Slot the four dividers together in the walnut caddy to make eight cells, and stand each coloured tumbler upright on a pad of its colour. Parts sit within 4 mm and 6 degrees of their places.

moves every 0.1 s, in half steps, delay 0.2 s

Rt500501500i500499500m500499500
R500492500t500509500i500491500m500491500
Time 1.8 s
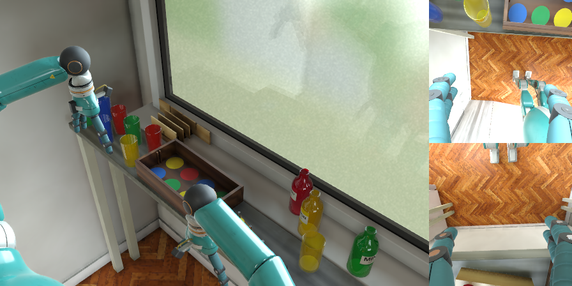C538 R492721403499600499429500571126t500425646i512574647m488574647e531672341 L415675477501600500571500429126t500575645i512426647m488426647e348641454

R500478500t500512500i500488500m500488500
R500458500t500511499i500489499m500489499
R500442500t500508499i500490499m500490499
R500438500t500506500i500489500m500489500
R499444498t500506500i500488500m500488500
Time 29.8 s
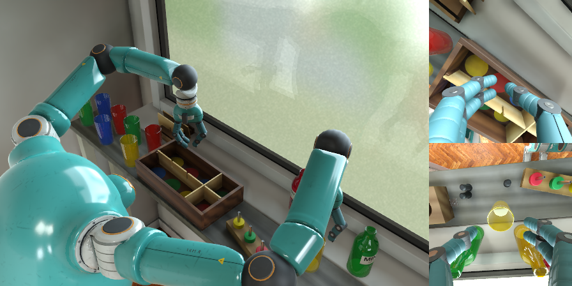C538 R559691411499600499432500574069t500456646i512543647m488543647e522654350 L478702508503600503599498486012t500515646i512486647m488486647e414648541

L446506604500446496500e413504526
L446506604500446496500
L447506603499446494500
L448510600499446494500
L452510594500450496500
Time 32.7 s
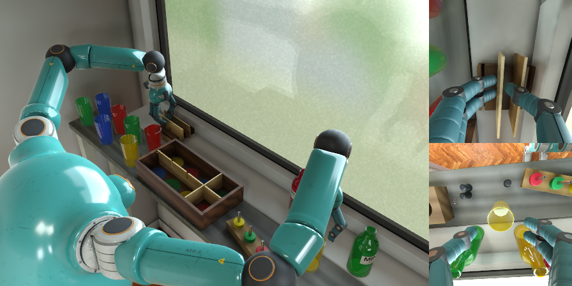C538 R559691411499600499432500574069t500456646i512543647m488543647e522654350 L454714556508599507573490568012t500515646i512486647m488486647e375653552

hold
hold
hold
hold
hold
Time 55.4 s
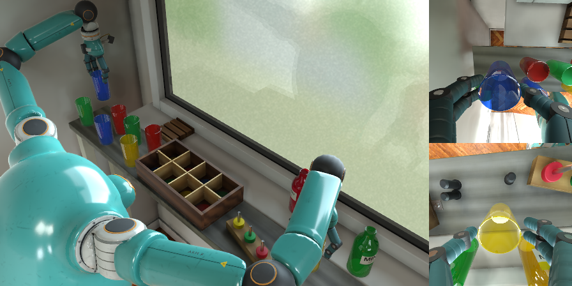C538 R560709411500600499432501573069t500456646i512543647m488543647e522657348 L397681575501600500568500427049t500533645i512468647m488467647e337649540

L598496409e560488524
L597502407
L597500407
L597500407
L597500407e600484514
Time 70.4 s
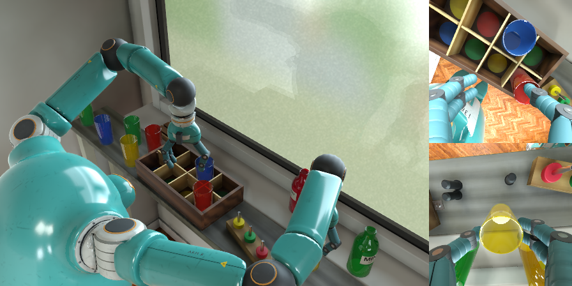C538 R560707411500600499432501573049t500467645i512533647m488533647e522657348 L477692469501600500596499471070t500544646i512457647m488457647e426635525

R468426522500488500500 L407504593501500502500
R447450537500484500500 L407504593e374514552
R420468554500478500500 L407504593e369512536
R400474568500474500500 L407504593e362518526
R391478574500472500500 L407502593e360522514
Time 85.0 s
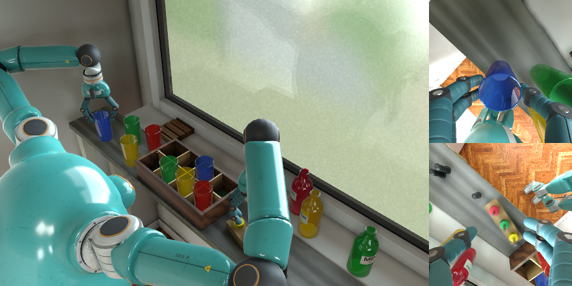C538 R524687414500600498400500503069t500456646i512542646m488543646e517649343 L401703543500600500600500496049t500533646i512468646m488467647e327649533

L544434461500500500500
L567452441e574480540
L586464425
L595476417
L598490413
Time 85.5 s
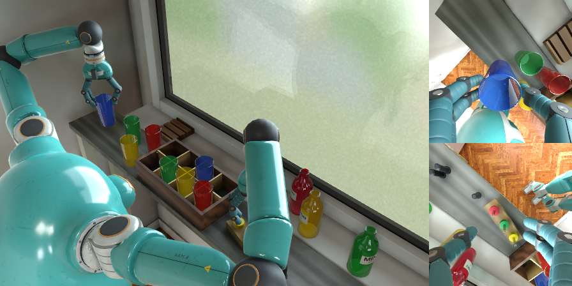C538 R524687414500600498400500503069t500456646i512542646m488543646e517649343 L410682534501600500600499496049t500533646i512468646m488467647e339647540

L598494413499500498500
L596496414e626470504
L593498417e623470492
L587498423e616474482
L566498439
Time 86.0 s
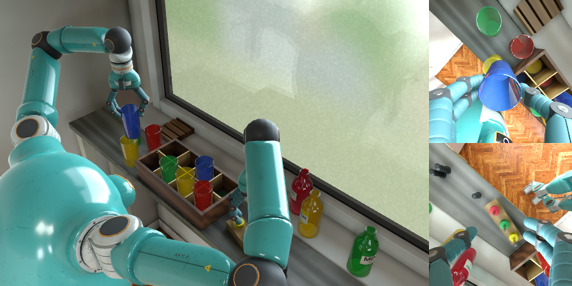C538 R524687414500600498400500503069t500456646i512542646m488543646e517648343 L436678511500600500600500496049t500533646i512468646m488467647e373638547

L542498462
L518498482
L505498496
L500498500
hold
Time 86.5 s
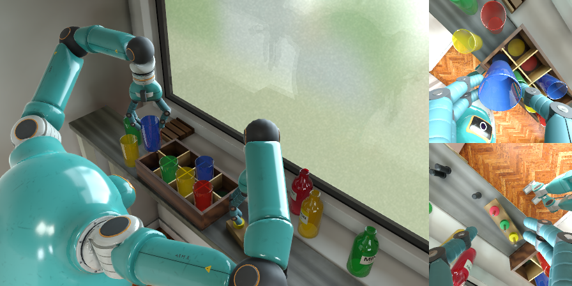C538 R524687414500600498400500503069t500456646i512542646m488543646e517649343 L452678497500600500600500496049t500533646i512468646m488467647e394634542

L500504500
L500524500
L498548501498500501500
L498578501
L501600502
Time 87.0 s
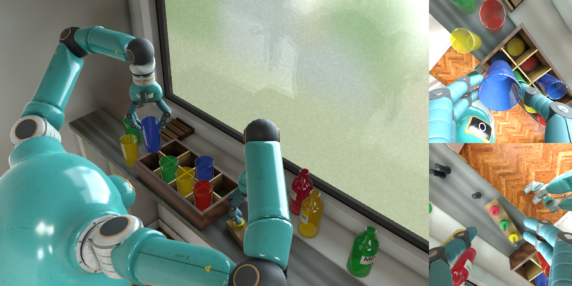C538 R524687414500600498400500503069t500456646i512542646m488543646e517649343 L452680496501600500600499496049t500533646i512468646m488467647e394635543

L500594500
L500574500e505530511
L500546500e502512504
L499522498e501506502
L499508498
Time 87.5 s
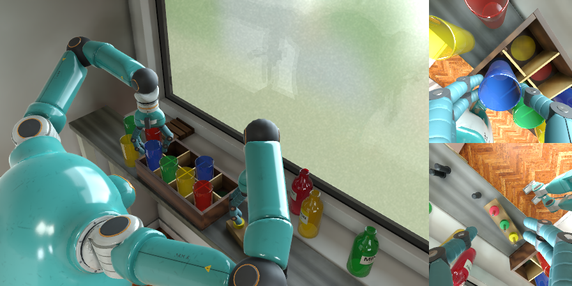C538 R524687414500600498400500503069t500456646i512542646m488543646e517648343 L452703497500600499600500496049t500533646i512468646m488467647e395645547

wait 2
Lt500495499i500503500m500504500
L500500500t500501500i500501500m500501500
Lt500502500i500498500m500499500
Lt500503500i500497500m500497500
Lt500503500i500496500m500496500
L500496500t500508500i500492500m500492500
L498474501t500508500m500492500
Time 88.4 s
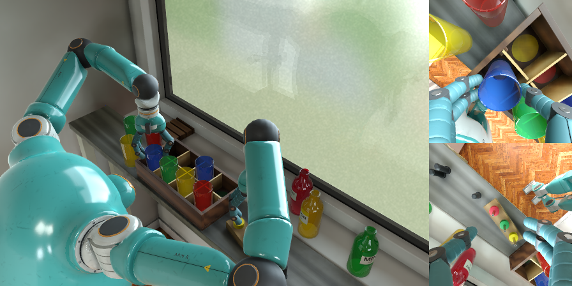C538 R524687414500600498400500503069t500456646i512542646m488543646e517648343 L452706497500600499600499496054t500536646i512465646m488465647e396646547

L497452504
L491444509500504500500i500497500
L479448517500510500500m500499500
L461466530500516500500
L443488543500520500500
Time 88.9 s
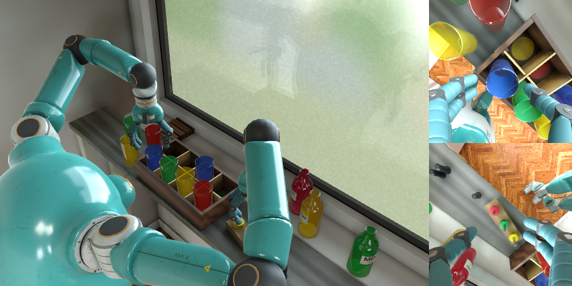C538 R524687414500600498400500503069t500456646i512542646m488543646e517648343 L450696498500600499600499494069t500544646i512458646m488457647e393643547

L427508555502522499500
L419516559502524499500e391516504
L434516547501520502500e408510498
L459512531501514502500
L483506515
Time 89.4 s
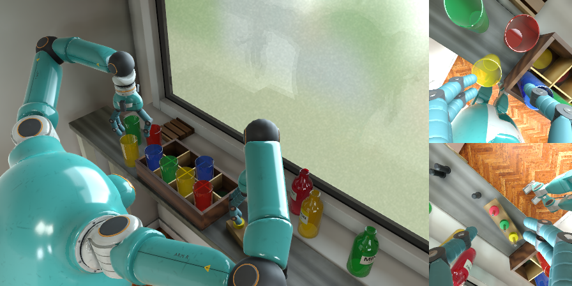C538 R524687414500600498400500503069t500456646i512542646m488543646e517648343 L433695511501600500597499475070t500544646i512457647m488457647e371645549

L495502504
hold
hold
L501524497
L500548496
L498556496
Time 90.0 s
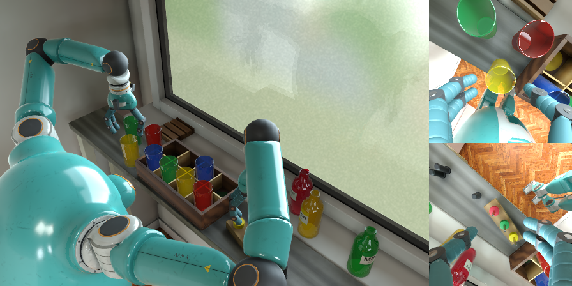C538 R524687414500600498400500503069t500456646i512542646m488543646e517648343 L429696514501600500596499471070t500544646i512457647m488457647e363646548

L499548498
L500528500
L500510500
hold
hold
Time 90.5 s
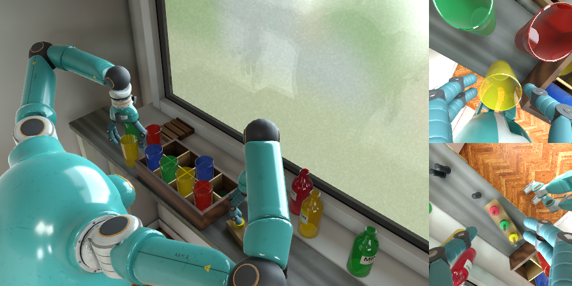C538 R524687414500600498400500503069t500456646i512542646m488543646e517648343 L429708513500600500596500471070t500544646i512457647m488457647e363650550

Lt500496500i500504500m500504500
Lt500495500i500505500m500505500
Lt500495500i500505500
Lt500495500i500505500m500505500
Lt500495500i500505500m500505500
Lt500495500i500505500m500505500
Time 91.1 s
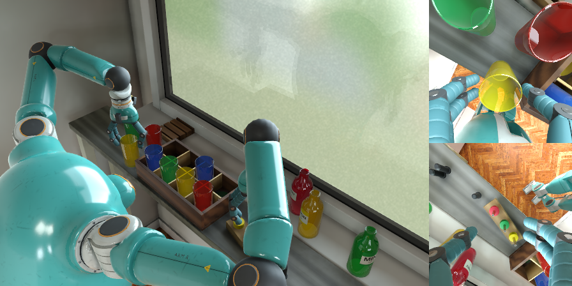C538 R524687414500600498400500503069t500456646i512542646m488543646e517648343 L429708513500600500596500471061t500539646i512462647m488461647e363650550

Lt500495500i500505500m500505500
Lt500495500i500505500m500505500
Lt500499500i500501500m500501500
Lt500496499i500502499m500503499
Lt500492498i500505499m500505499
Lt500490498i500507499m500507499
L500496500
L500476500i500508499m500508499
L502450499t500491498
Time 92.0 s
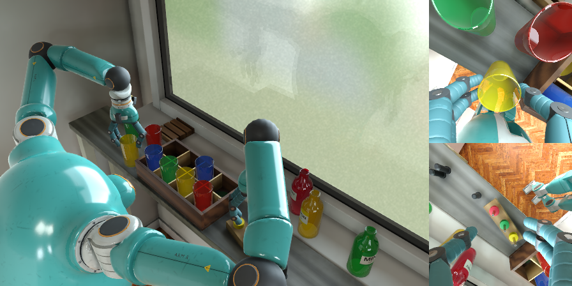C538 R524687414500600498400500503069t500456646i512542646m488543646e517648343 L429708513501600500596499471049t500533645i512467646m488467647e363650550

L504422500
L513402498e514464491
L532406498
L556422496
R502504499498500501500 L581440494
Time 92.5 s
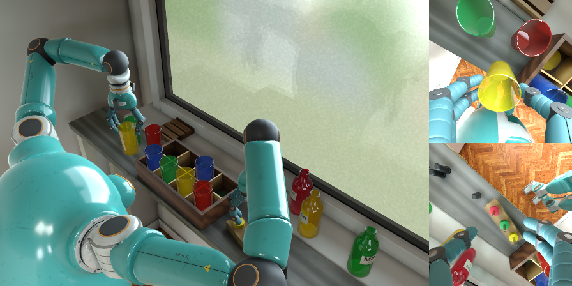C538 R524687414500600498400500503069t500456646i512542646m488543646e517648343 L430692513501600500596499471049t500533646i512467647m488467647e364645548

L602450491
L610474489
L606496489e595492481
L581506492e567496483
L552506497e543500488
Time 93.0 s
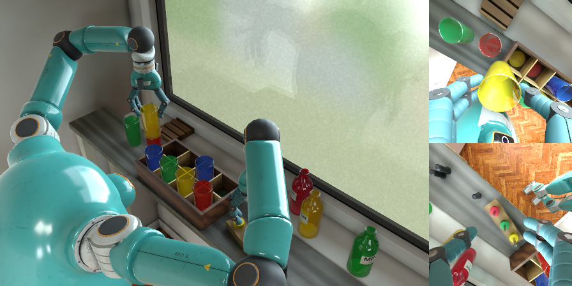C538 R524687414500600498400500503069t500456646i512542646m488543646e517648343 L453677511500600500596500471049t500533646i512467647m488467647e389639546

L524500499
R498500501
L500502500
hold
hold
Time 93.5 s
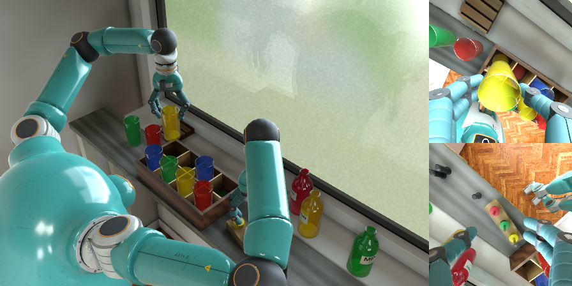C538 R524687414500600498400500503069t500456646i512542646m488543646e517648343 L465678510500600500596500471049t500533646i512467647m488467647e401638542

hold
L498498501
hold
hold
L499500498
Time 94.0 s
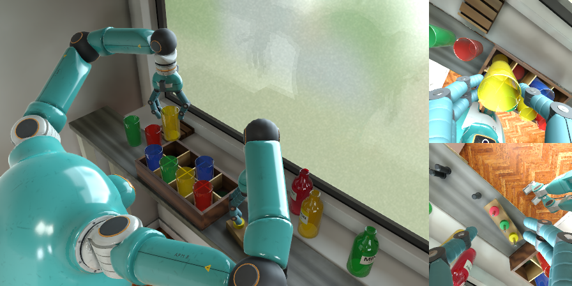C538 R524687414500600498400500503069t500456646i512542646m488543646e517648343 L465678510501600500596500471049t500533646i512467647m488467647e400639543

hold
hold
L500522500
L500550500498500501500
L500582500
L500600500
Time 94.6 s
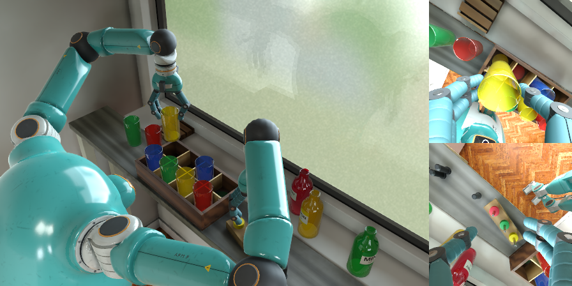C538 R524687414500600498400500503069t500456646i512542646m488543646e517648343 L465680510501600500596499471049t500533646i512467647m488467647e400639543

L499594498
L499574498
L499546498
L500522500e503506501
L500508500e501496497
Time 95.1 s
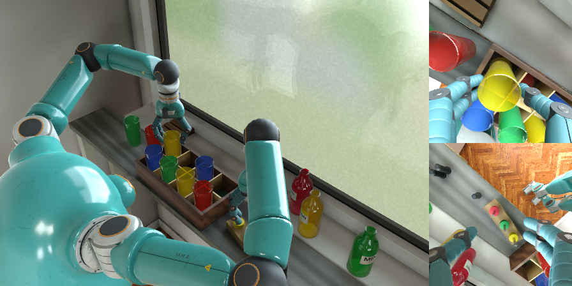C538 R524687414500600498400500503069t500456646i512542646m488543646e517648343 L465703509500600499596500471049t500533646i512467647m488467647e400650547

hold
hold
hold
L500502500501500502500t500493499i500505499m500506499
Lt500498500i500502500m500502500
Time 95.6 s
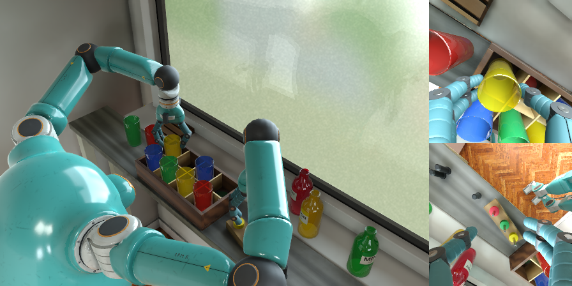C538 R524687414500600498400500503069t500456646i512542646m488543646e517648343 L465706509500600499596500471049t500533645i512467646m488467647e400650547

Lt500501500i500499500m500499500
Lt500502500i500498500m500498500
L499500503t500503500i500497500m500497500
L501496502t500504500i500496500m500496500
L500476500t500509500i500492500m500492500
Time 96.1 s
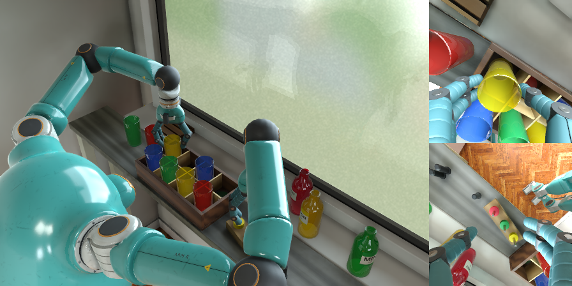C538 R524687414500600498400500503069t500456646i512542646m488543646e517648343 L465706509499600500596500471052t500535645i512466646m488466647e401650547

L498456501500498500500t500507500
L493444508500494500500
L483446515500490500500
L468464531500486500500
L455486544499482498500
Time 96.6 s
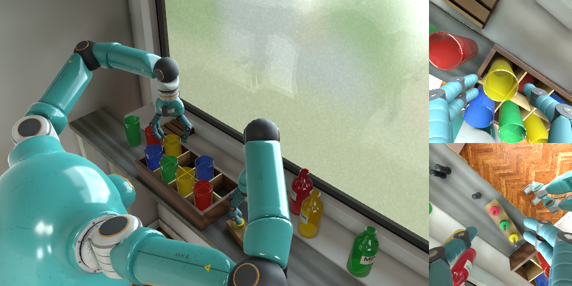C538 R524687414500600498400500503069t500456646i512542646m488543646e517648343 L465698510499600500596500473068t500543646i512458647m488458647e400647546

L441506557499478498500
L435516562500476500500
L445516553501480502500
L465510534501488502500
L485504516500494500500
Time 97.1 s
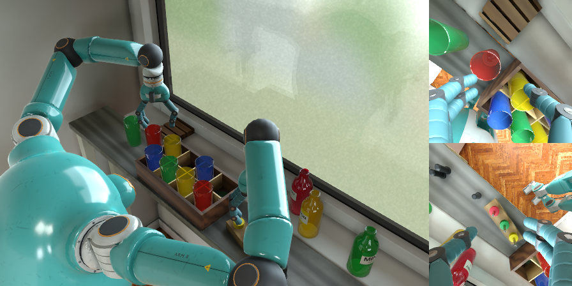C538 R524687414500600498400500503069t500456646i512542646m488543646e517648343 L452695523501600499600499490069t500544645i512458646m488458647e382647550

L495502504
hold
hold
L501524497e500500500
L501548497503500501500
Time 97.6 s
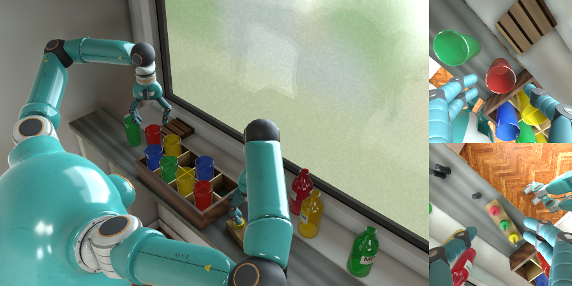C538 R524687414500600498400500503069t500456646i512542646m488543646e517648343 L447696527501600499600499496069t500544645i512458646m488458647e376648550

L501554497
L502546499500500500500
L500528500
hold
hold
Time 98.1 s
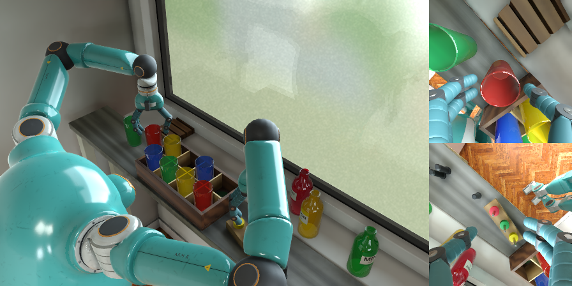C538 R524687414500600498400500503069t500456646i512542646m488543646e517648343 L447707527500600500600500496069t500544645i512458646m488458647e376651551

hold
Lt500495500i500505500m500505500
hold
Lt500495500i500505500m500505500
Lt500495500i500505500m500505500
Lt500495500i500505500m500505500
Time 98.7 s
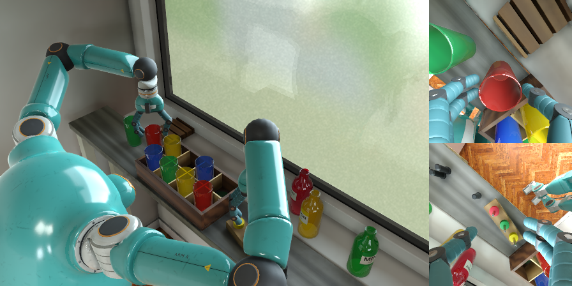C538 R524687414500600498400500503069t500456646i512542646m488543646e517648343 L447708527500600500600500496060t500539646i512462646m488462647e376651551

Lt500495500i500505500m500505500
Lt500495500i500505500m500505500
Lt500500499i500505500m500506500
Lt500498500i500501500m500501500
Lt500494499i500503499m500503499
Lt500490498i500504499m500504498
Lt500489498i500506499m500506499
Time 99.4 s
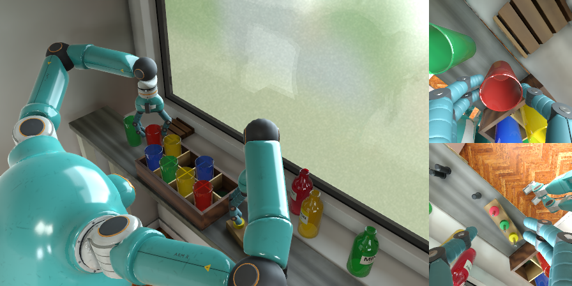C538 R524687414500600498400500503069t500456646i512542646m488543646e517648343 L447708527500600500600500496050t500535646i512467647m488468647e376651551

L500488500i500507499m500507499
L500466500
L502436499
L505408496
L513398485
L525402474e539458484
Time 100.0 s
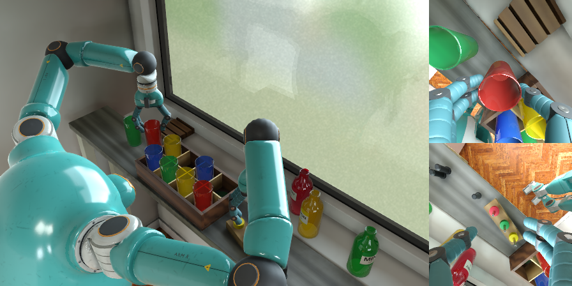C538 R524687414500600498400500503069t500456646i512542646m488543646e517648343 L447701527500600500600500496049t500533645i512467647m488468647e376649551

L539422461e555460480
L552446451e566468480
L564468438
L574490427
L580496422
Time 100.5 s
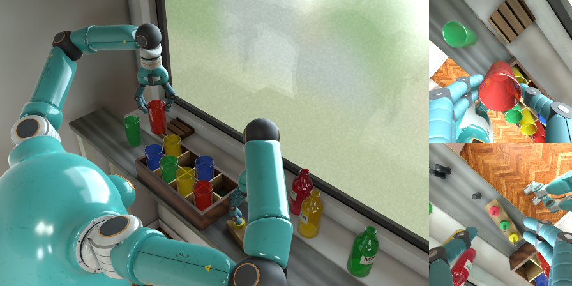C538 R524687414500600498400500503069t500456646i512542646m488543646e517648343 L455678519501600500600499496049t500533645i512467647m488468647e388639546

L580504422
L566508435
L545508456
L525506477
L509502491
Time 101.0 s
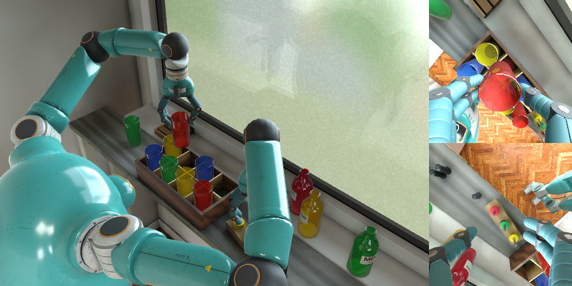C538 R524687414500600498400500503069t500456646i512542646m488543646e517649343 L475677499500600500600500496049t500533645i512467647m488468647e412636536

hold
hold
L500522500
L500550500
L501582502501500502500e502530514
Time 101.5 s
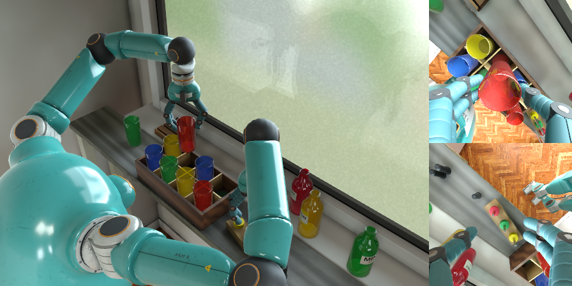C538 R524687414500600498400500503069t500456646i512542646m488543646e517649343 L478678496500600500600500496049t500533645i512467647m488468647e416636534

L501598502e505538515
L500594500e507540514
L500576500e506536513
L500546500e503520507
L500522500
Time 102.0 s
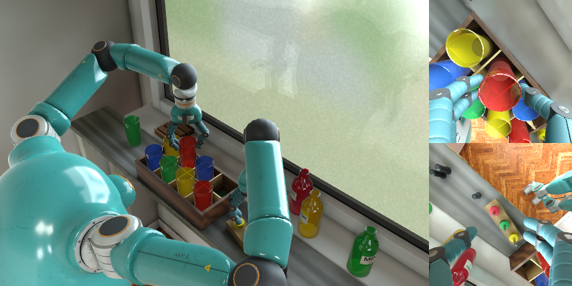C538 R524687414500600498400500503069t500456646i512542646m488543646e517648343 L479699496499600500600501496049t500533645i512467647m488468647e417645538

hold
L500502500
hold
hold
Lt500494499i500506499m500506499
Lt500498500i500502500m500502500
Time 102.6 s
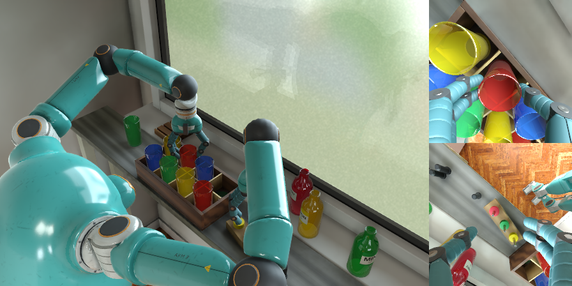C538 R524687414500600498400500503069t500456646i512542646m488543646e517649343 L479706496500600500600500496049t500533645i512467646m488468647e417647538

Lt500501500i500499500m500499500
L500500500t500502500i500498500m500498500
Lt500503500i500497500m500497500
L500496500t500504500i500496500m500496500
L500476500t500509500i500492500m500491500
L496454502
L490444507t500505500m500495500
L480446518
L461462534
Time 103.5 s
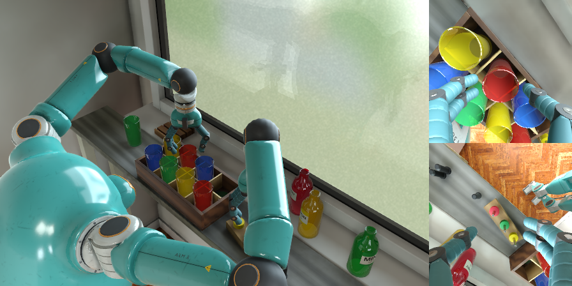C538 R524687414500600498400500503069t500456646i512542646m488543646e517649343 L478699496500600500600500496068t500543645i512458647m488458647e417645538

L442482550
L425498565
L414506575
L409508579e386508530
L407510580e379506520
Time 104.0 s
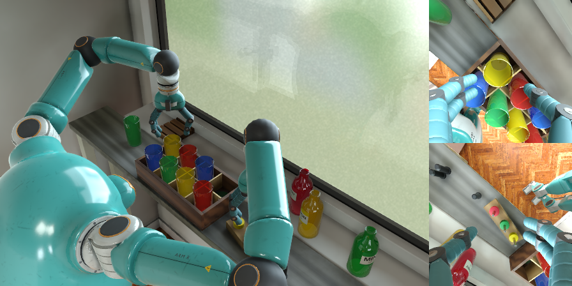C538 R524687414500600498400500503069t500456646i512542646m488543646e517649343 L464693509500600500600500496069t500544645i512457647m488458647e402643544

L407510578500500500500
L408510577
L414508575
L420508569
L438506552500500500500
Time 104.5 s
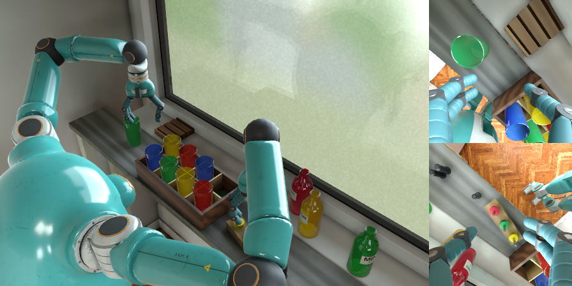C538 R524687414500600498400500503069t500456646i512542646m488543646e517648343 L439695531501600500600499496069t500544645i512457647m488458647e369646549

L461504534
L484502517
L495500504
hold
hold
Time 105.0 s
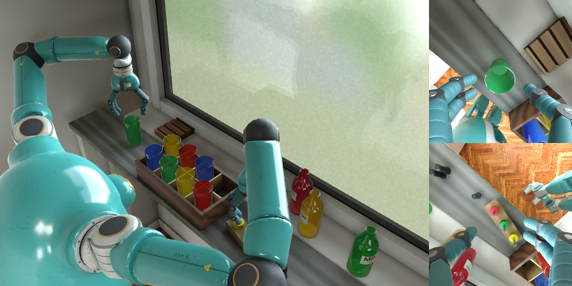C538 R524687414500600498400500503069t500456646i512542646m488543646e517648343 L427696541501600500600499496069t500544645i512457647m488458647e353648547

L499524498
L498548496
L499556498
L500548500
L500528500
hold
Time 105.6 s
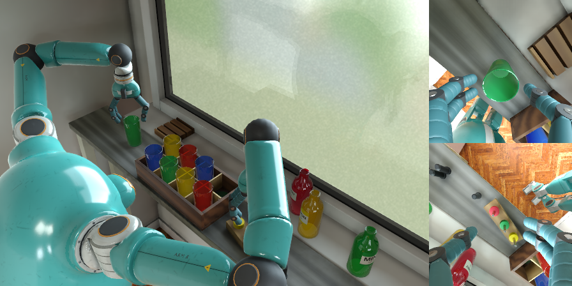C538 R524687414500600498400500503069t500456646i512542646m488543646e517648343 L427704541501600500600499496069t500544645i512457647m488458647e352650547

hold
Lt500496500i500504500m500504500
Lt500495500i500505500m500505500
Lt500495500i500505500
Lt500495500i500505500m500505500
Lt500495500i500505500m500505500
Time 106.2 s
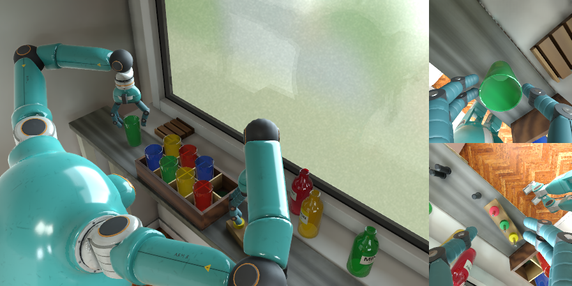C538 R524687414500600498400500503069t500456646i512542646m488543646e517648343 L427708541501600500600499496061t500539645i512461647m488461647e352651547

Lt500495500i500505500m500505500
Lt500495500i500505500m500505500
Lt500495500i500505500m500505500
Lt500501500i500501500m500501500
Lt500497499i500502499m500503499
Lt500493499i500505499m500505499
Lt500489498i500506499m500507499
L500496500t500490498m500507499
L500476500i500507499m500508499
L502450499
